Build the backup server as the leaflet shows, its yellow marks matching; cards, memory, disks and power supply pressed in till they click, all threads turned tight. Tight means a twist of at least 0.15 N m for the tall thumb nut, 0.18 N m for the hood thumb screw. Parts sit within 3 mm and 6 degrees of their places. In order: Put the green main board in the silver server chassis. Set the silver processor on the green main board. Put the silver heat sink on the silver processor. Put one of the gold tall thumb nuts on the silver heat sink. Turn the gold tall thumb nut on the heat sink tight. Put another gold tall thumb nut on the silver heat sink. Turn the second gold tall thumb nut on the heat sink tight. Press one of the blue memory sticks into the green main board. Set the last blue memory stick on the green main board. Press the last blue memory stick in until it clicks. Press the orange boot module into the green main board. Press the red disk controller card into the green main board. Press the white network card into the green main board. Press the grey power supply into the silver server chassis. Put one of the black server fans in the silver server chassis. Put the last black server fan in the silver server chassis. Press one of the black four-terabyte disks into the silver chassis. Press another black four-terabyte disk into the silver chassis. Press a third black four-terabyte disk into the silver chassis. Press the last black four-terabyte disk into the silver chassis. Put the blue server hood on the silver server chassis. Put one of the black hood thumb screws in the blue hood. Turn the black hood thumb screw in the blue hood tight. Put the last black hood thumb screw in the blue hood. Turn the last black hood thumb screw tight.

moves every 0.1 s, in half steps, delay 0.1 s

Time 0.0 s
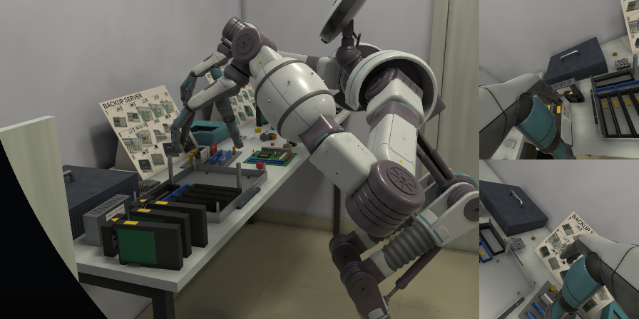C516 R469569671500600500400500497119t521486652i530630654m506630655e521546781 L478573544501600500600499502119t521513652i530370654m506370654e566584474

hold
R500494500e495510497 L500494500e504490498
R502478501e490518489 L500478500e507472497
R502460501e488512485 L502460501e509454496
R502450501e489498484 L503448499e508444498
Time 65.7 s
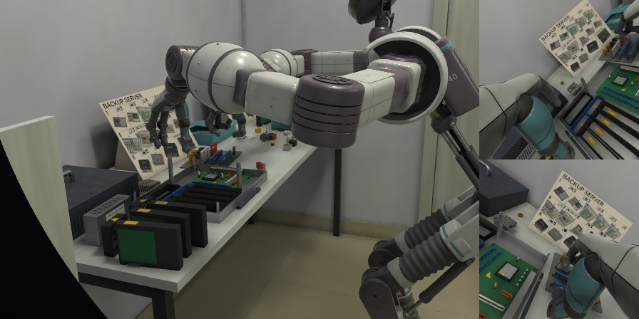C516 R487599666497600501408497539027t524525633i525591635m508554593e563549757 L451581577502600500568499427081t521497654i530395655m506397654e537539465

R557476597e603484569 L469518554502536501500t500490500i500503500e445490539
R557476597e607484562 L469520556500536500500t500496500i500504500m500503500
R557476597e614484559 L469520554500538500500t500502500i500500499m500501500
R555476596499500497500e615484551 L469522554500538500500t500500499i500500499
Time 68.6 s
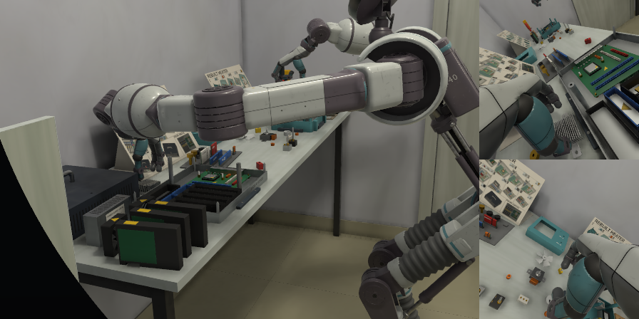C516 R549574771500600500408501539027t524525633i525591635m508554593e686539776 L424616625500600500456500410066t521485653i530399654m506399654e487550526

L500538500500504500500
L502532501e500508504
L500522500
L500512500
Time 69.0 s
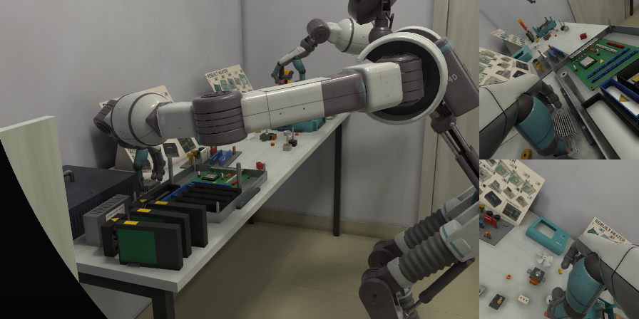C516 R549574771501600500408501539027t524525633i525591635m508554593e686539776 L423623625500600499454499411066t521485653i530399654m506399654e487554528

L501506498
hold
hold
Lt500497500i500503500m500502500
Lt500495500i500505500m500505500
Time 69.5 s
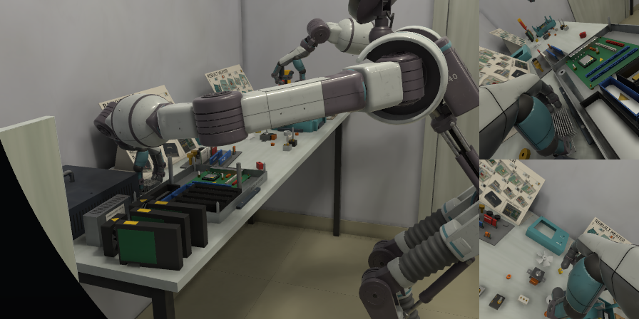C516 R549574771501600500408501539027t524525633i525591635m508554593e686539776 L424624625500600499454499411066t521485653i530399654m506399654e487554528

Lt500495500i500505500
Lt500501500i500505500m500505500
Lt500502500i500505500m500505500
Lt500502500i500505500m500505500
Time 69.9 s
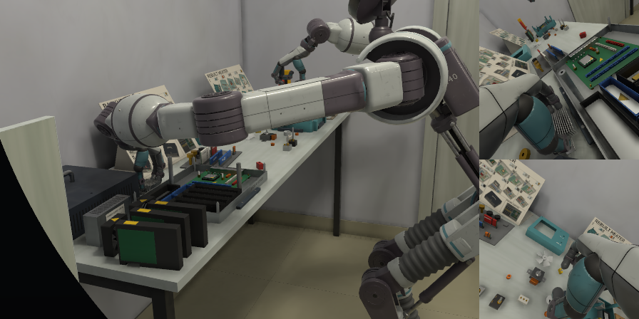C516 R549574771501600500408501539027t524525633i525591635m508554593e686539776 L423624625500600499454499411057t521482653i530405654m506404654e487554528

Li500505500m500505500
Li500499500m500505500
Lm500505500
Lt501490499i500505499m500502499
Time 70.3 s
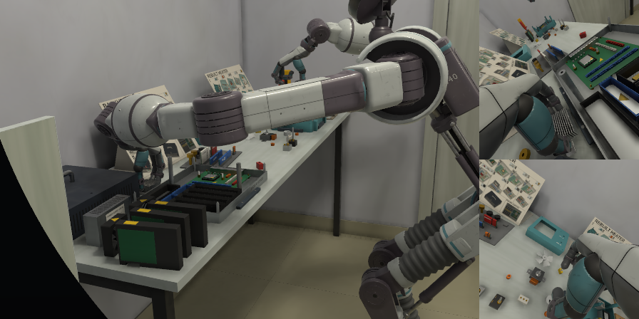C516 R549574771501600500408501539027t524525633i525591635m508554593e686539776 L424624625500600499454499411055t521484653i530408655m506410655e487554528

Lt501476496i500515497m500505498
Lt502464493i500523495m500509497
Lt502464492i499522494m500512496
Lt503464492i499524494m501514496
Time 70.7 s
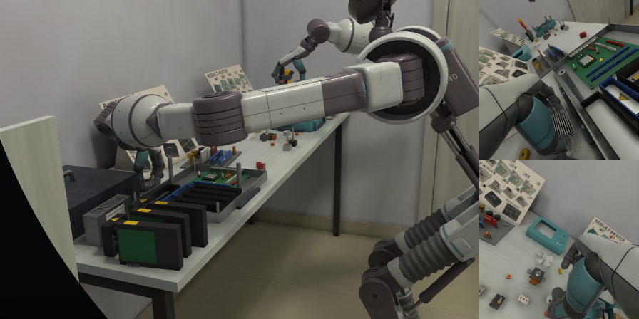C516 R549574771501600500408501539027t524525633i525591635m508554593e686539776 L423624625500600499454499411050t521480653i530410654m506410654e487554528

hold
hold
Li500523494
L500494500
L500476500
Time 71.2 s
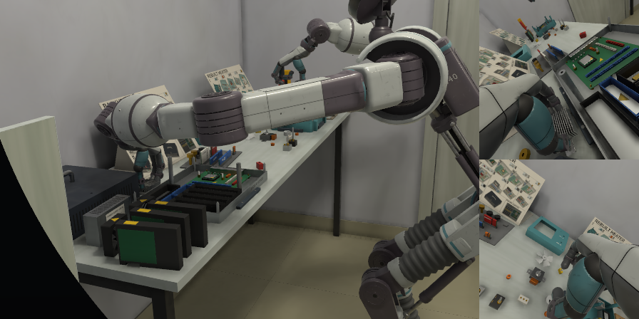C516 R549574771501600500408501539027t524525633i525591635m508554593e686539776 L424624625500600499454499411050t521481653i530411654m506410654e487554528

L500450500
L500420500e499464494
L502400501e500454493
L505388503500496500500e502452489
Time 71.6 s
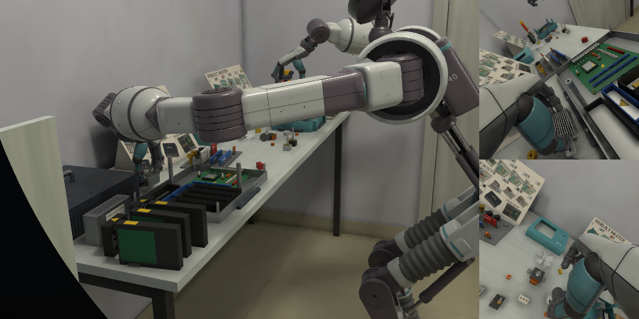C516 R549574771501600500408501539027t524525633i525591635m508554593e686539776 L423615625500600499454499411050t521481653i530411654m506411654e487550527

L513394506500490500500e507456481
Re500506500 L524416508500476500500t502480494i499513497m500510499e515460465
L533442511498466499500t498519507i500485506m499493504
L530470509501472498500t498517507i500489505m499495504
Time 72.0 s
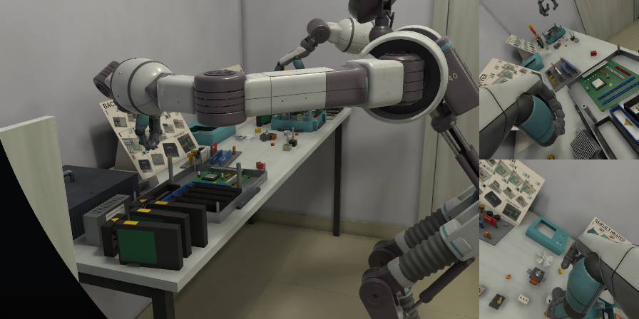C516 R549574771501600500408501539027t524525633i525591635m508554593e686539776 L426594626499600499462499407000t524447646i530432649m507424650e488540523

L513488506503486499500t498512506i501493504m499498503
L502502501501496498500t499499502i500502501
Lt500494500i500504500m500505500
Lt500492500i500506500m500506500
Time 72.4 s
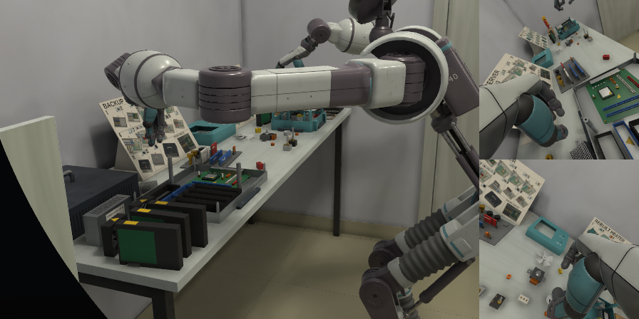C516 R549574771500600500408501539027t524525633i525591635m508554593e686539776 L430590627500600499475499403019t521462654i530423655m505422655e490538518

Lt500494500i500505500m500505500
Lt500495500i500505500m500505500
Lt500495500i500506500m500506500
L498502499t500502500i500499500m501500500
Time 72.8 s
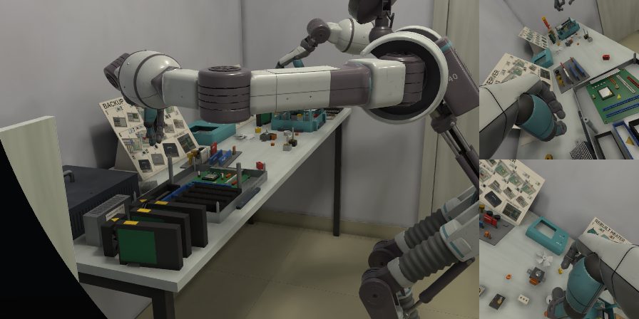C516 R549574771501600500408501539027t524525633i525591635m508554593e686539776 L430590628500600499475499403005t522454654i530429655m506428655e490538518

L494512487500496504500t500507500i500494500m500495500
L488526474497490508500t500511500i500489500m500490500
L482550458497486512500t500512500i500488500m500489500
L478568453498486515500t500512500i500489500m500489500
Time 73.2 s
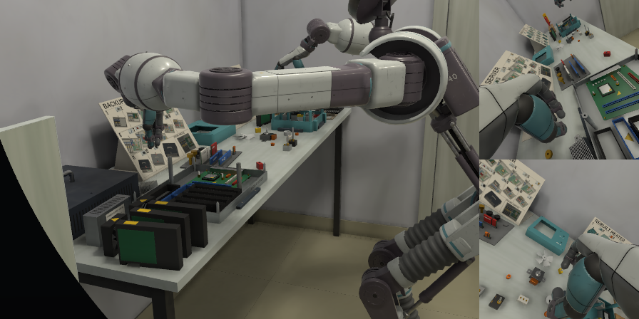C516 R549574771501600500408501539027t524525633i525591635m508554593e686539776 L428592625498600498478498403013t522458654i530425655m506425655e491539515

L483580463500488512500t500512500i500489500m500489500e520520465
L490578482500494507500t500511500i500489500m500489500
L498566496t500511500i500489500m500489500
L500548500t500511500i500489500m500489500
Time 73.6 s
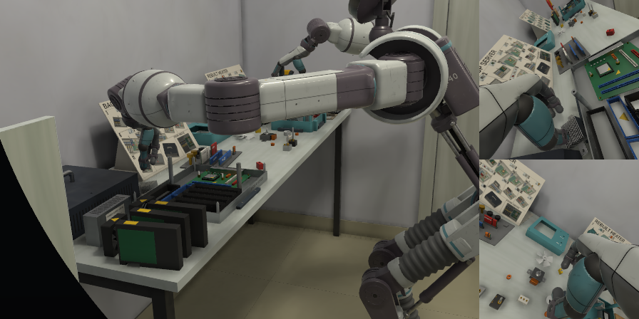C516 R549574771500600500408500539027t524525633i525591635m508554593e686539776 L424607618490599497486496401041t521473654i530411655m506411655e495544509

L500524500t500509500i500491500m500491500
L501508498
hold
hold
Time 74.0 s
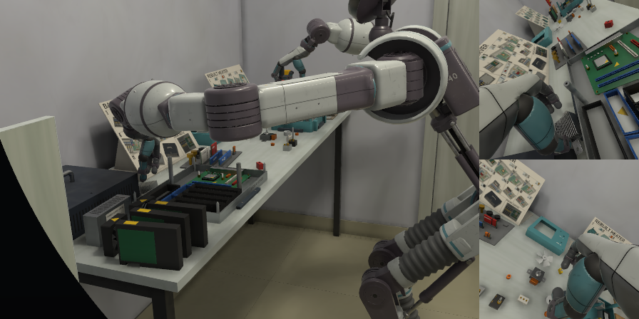C516 R549574771501600500408501539027t524525633i525591635m508554593e686539776 L424614618490599497486495401064t521484654i530399655m506399655e495546509

hold
hold
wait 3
L499514502498498499500
L499530502
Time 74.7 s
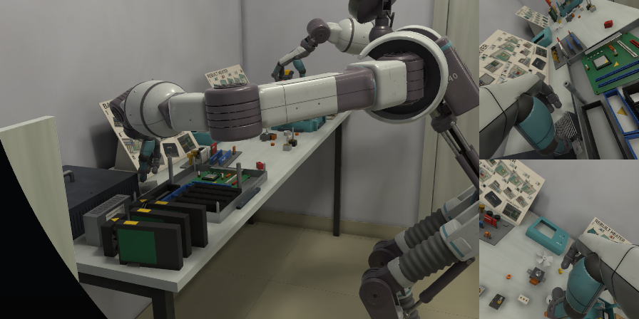C516 R549574771501600500408501539027t524525633i525591635m508554593e686539776 L424614618490599497486495401065t521485654i530399655m506399655e495546509

L499538502498498499500
L500532500e498506503
L500528500e498502503
L501524498
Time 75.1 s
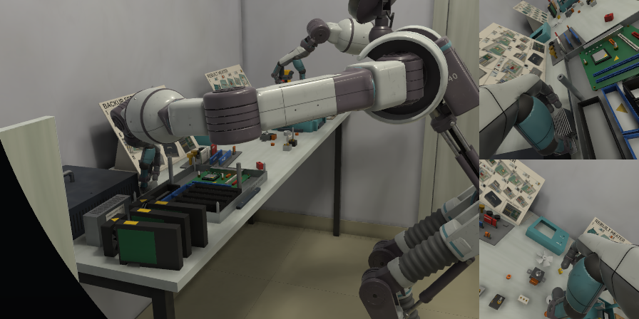C516 R549574771501600500408501539027t524525633i525591635m508554593e686539776 L424621618491599495487494401065t521485654i530399655m506399655e494549510

L500514500
hold
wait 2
Lt500493500i500503500m500504500
Lt500492500i500505500m500505500
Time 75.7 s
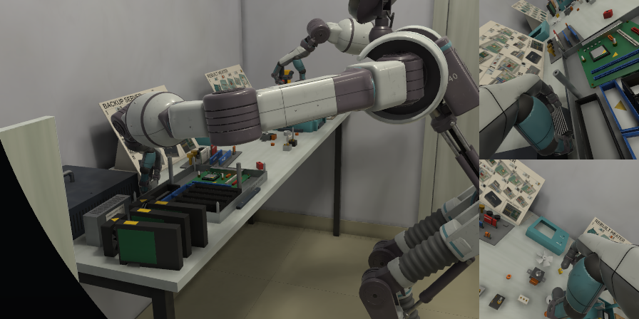C516 R549574771501600500408501539027t524525633i525591635m508554593e686539776 L424624618490599496487494401065t521485654i530399655m506399655e494549511

Lm500505500
Lt500501500i500505500m500505500
Li500505500m500501500
Lt500496499i500502499m500501499
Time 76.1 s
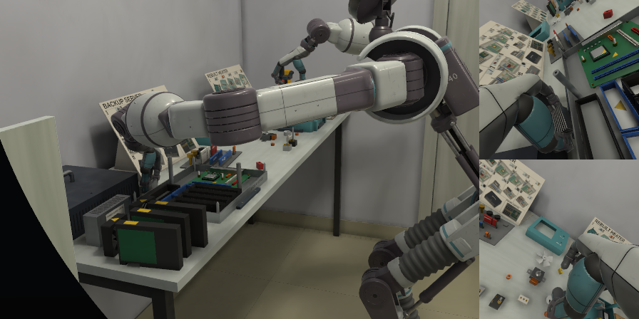C516 R549574771501600500408501539027t524525633i525591635m508554593e686539776 L424624618490599496487494401054t521478654i530404655m506404655e494549511

Lt501485498i500505499m500503499
Lt502476495i500510498m500507498
L500500500t502476495i500514498m500508498
Lt502477495i500515498m500509498
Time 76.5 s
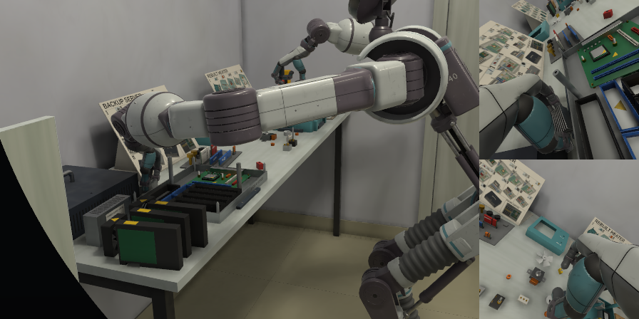C516 R549574771501600500408501539027t524525633i525591635m508554593e686539776 L424624618490599496487494401051t522476653i530405654m506405654e494549511

hold
Li500516497
Lt501477495
L500496500
L502488501
L501480503
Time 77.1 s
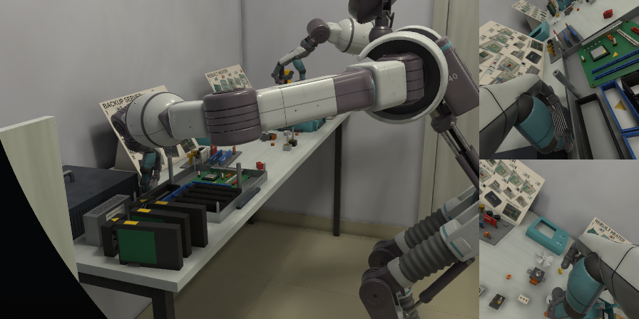C516 R549574771501600500408501539027t524525633i525591635m508554593e686539776 L424624618490599496487494401050t522476653i530405654m506405654e494549511

L501476503
L500474504
L501472506
L501472506
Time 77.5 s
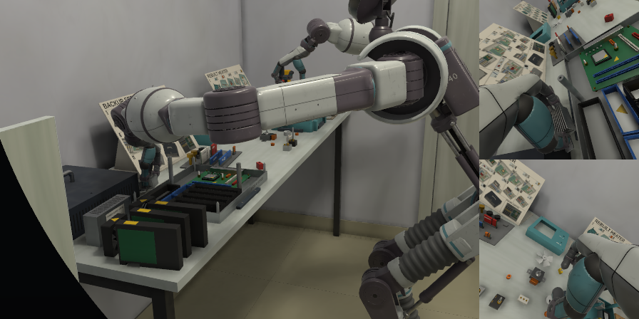C516 R549574771501600500408501539027t524525633i525591635m508554593e686539776 L424619618490599496487494401050t521476653i530406654m506405654e494548510

L500472504
L498478503
hold
hold
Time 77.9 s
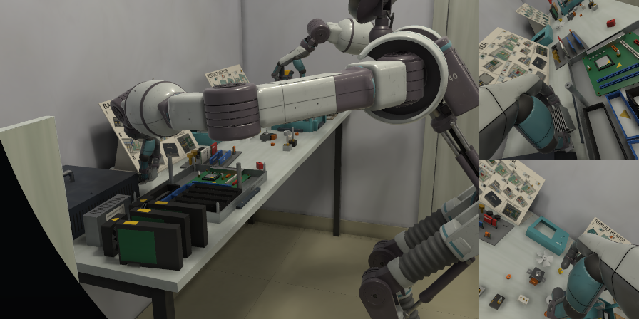C516 R549574771501600500408501539027t524525633i525591635m508554593e686539776 L424614619490599496487494401050t521476653i530406654m506405654e494546511

hold
L500478500e501486498
L502454501e499476497
L503424502500498500500e504466493
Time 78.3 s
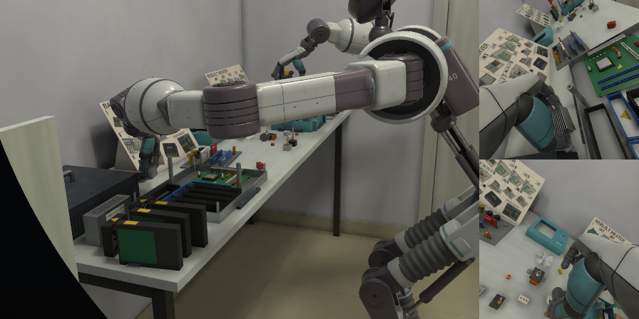C516 R549574771501600500408501539027t524525633i525591635m508554593e686539776 L424611619490599496487494401050t522476653i530405654m506405654e494546511

L511412505499494502500e506466490
L525416513500480504500e513458480
L546450521498468503500
L552466526500462504500
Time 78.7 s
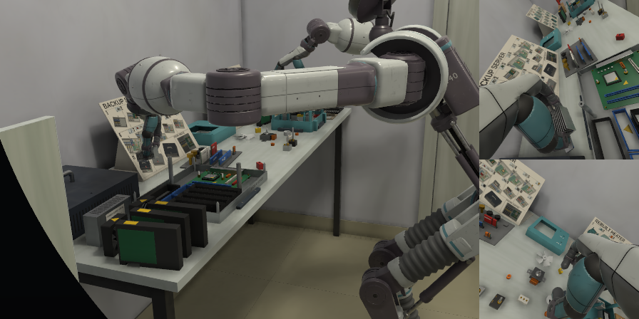C516 R549574771501600500408501539027t524525633i525591635m508554593e686539776 L428596621489599494497493400050t521476653i530406654m506405654e495538508

L552478526500462504500
L552488526499460506500
L551492527500460507500
L553496528501462506500
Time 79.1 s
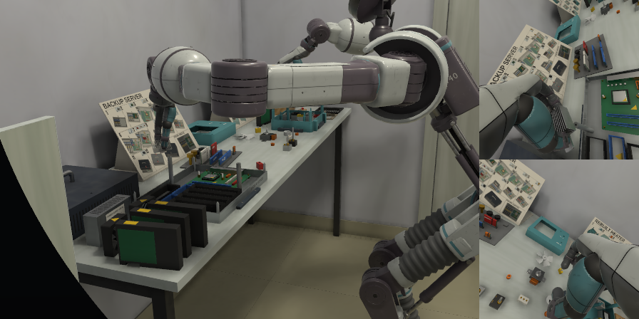C516 R549574771501600500408501539027t524525633i525591635m508554593e686539776 L439591626487599489526493404050t521476653i530406654m506405654e498533504

L552496526500462504500e497482505
L552498526499460506500e492480516
L554498527499460506500e488484523
L553498528499462506500e484484530
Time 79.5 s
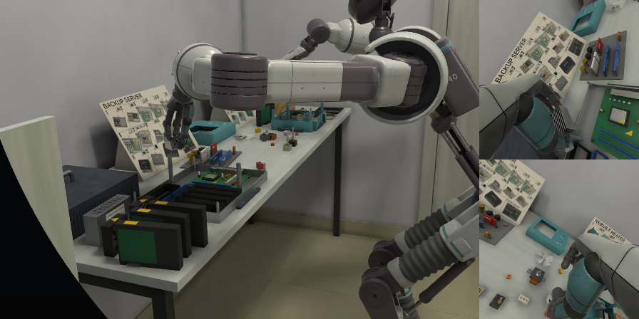C516 R549574771501600500408501539027t524525633i525591635m508554593e686540776 L450591631487598485552494415050t521476653i530406654m506405654e498530505

L551500527499462506500
L551504527499462506500
L552508526498460503500
L552510526497460505500
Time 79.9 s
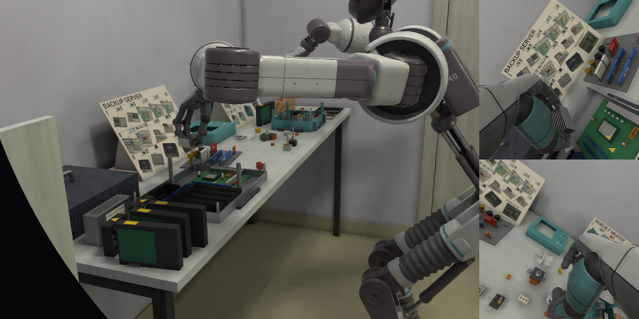C516 R549574771501600500408501539027t524525633i525591635m508554593e686539776 L461591636487597481574497432050t521476653i530406654m506405654e494527512

L551518527497462505500e468494570
L548540525497466505500e468500574
Re502502501 L541562521498470503500e471518569
L523580512498480503500e478534550
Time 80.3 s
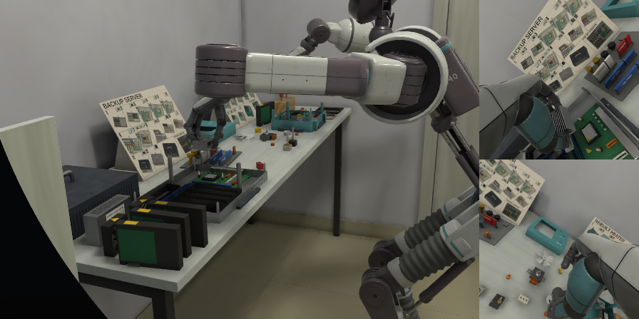C516 R549574771501600500408501539027t524525633i525591635m508554593e686539776 L471597641489597477589499454050t521476653i530406654m506405654e488527525

L508582505e487538525
L501568498498500499500e494532513
L501546498
L501524498
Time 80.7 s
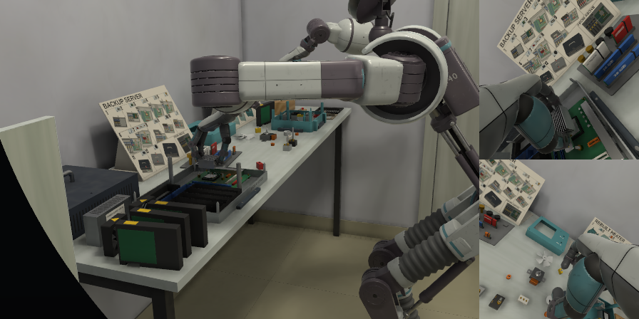C516 R549574771501600500408501539027t524525633i525591635m508554593e686539776 L473612642490596475591499460050t521476653i530406654m506405654e485534532

hold
hold
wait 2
L500504500
L501508498
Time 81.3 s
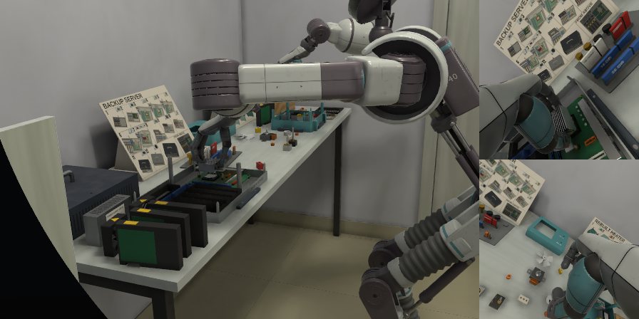C516 R549574771501600500408501539027t524525633i525591635m508554593e686539776 L473614642490596476591499459050t521476653i530406654m506405654e485536532

L501512498
L500510500
L500510500
L500510500
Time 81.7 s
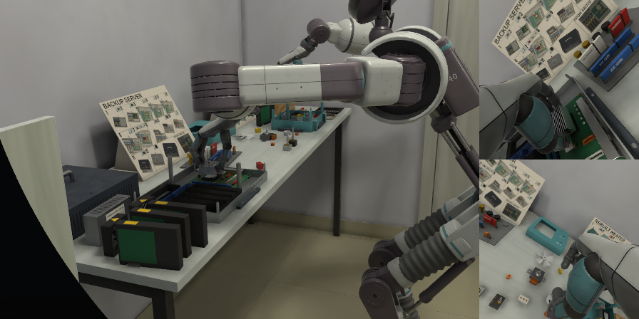C516 R549574771501600500408501539027t524525633i525591635m508554593e686539776 L473616641490596475591499459050t521476653i530406654m506405654e485537532

L500510500
L500510500
L500510500
L500510500
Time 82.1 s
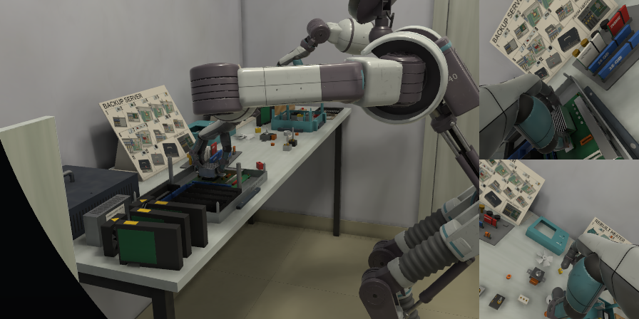C516 R549574771501600500408501539027t524525633i525591635m508554593e686539776 L473619641490596476591499459050t521476653i530406654m506405654e485538532

L500508500
hold
hold
L500502500t501485498i499510499m501506499
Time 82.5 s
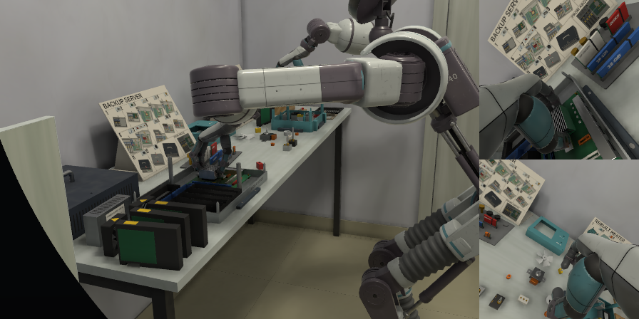C516 R549574771501600500408501539027t524525633i525591635m508554593e686539776 L473620641490596476591499459050t521476653i530406654m506405654e485539532

Lt500497500i500502500m500502500
Lt500501500i500499500m500499500
hold
Lt500501500m500499500
Li500499500m500499500
Lt500505500i500497500m500496500
Lt500506500i500496500
